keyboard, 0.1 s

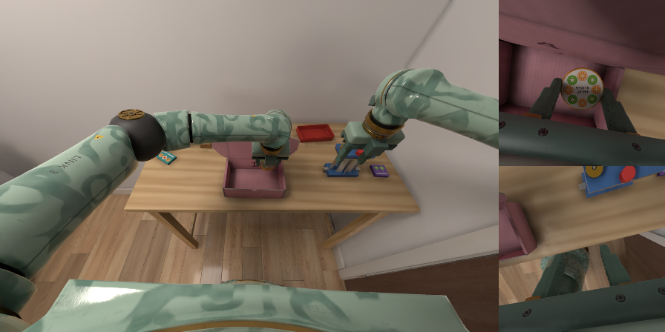R 284 377 307, 1 100 8, 100 -1 -4, 50. L 64 484 380, 1 97 25, 100 0 -2, 56. Base. Head 2 53. Camera 1410, 0 80 60, 100 0 0

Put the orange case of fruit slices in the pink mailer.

L> f4 x3
